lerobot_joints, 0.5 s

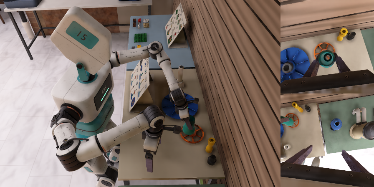R joints 127 42 -108 85 -63 100 -138, 480 -250 360, 0 0 -100, 0 -100 0, 128. L joints 105 20 -120 83 -94 63 -100, 600 131 136, 34 9 -94, 26 -96 1, 57. Torso joints 332. Base. Camera 605 -716 1212, -24 67 -71, 95 29 -5
{"right_j1.pos": 127.3, "right_j2.pos": 41.5, "right_j3.pos": -108.3, "right_j4.pos": 85.4, "right_j5.pos": -63.3, "right_j6.pos": 99.6, "right_j7.pos": -138.4, "right_grip.pos": 100, "left_j1.pos": 105.0, "left_j2.pos": 20.0, "left_j3.pos": -119.6, "left_j4.pos": 83.2, "left_j5.pos": -93.6, "left_j6.pos": 62.9, "left_j7.pos": -99.7, "left_grip.pos": 45, "t1.pos": 331.6, "forward.pos": 0.0, "left.pos": 0.0, "turn_left.pos": 0.0}

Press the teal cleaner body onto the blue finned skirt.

{"right_j1.pos": 127.3, "right_j2.pos": 41.6, "right_j3.pos": -108.3, "right_j4.pos": 85.5, "right_j5.pos": -63.4, "right_j6.pos": 99.6, "right_j7.pos": -138.3, "right_grip.pos": 100, "left_j1.pos": 109.5, "left_j2.pos": 28.4, "left_j3.pos": -122.6, "left_j4.pos": 90.8, "left_j5.pos": -93.4, "left_j6.pos": 65.8, "left_j7.pos": -91.7, "left_grip.pos": 37, "t1.pos": 332.1, "forward.pos": 0.0, "left.pos": 0.0, "turn_left.pos": 0.0}
